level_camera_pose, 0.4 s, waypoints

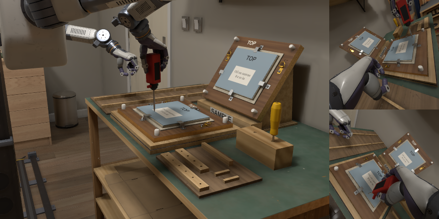R -49 240 1250, 0 100 -1, 66 1 75, 35, tips 16 23 124, 20 74 125, 4 73 125, -12 72 121, -27 68 110. L -157 332 1540, 19 97 -17, -89 24 38, 5, tips 17 -33 106, 18 -61 108, 6 -43 74, -9 -40 65, -22 -39 59. Base. Camera 493, 0 30 95, 100 0 0
R488560562500600499566501575035t500500500i500500500m500500500r500500500l500500500 L461583635519597483411524538005t500500500i500500500m500500500r500500500l500500500 B500500500

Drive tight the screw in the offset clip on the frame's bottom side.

R476566568499600499562501579021t502545478i500472491m500486496r501493498 L461583635519597483410524537005i500501500m500500499l500500499 B500499500
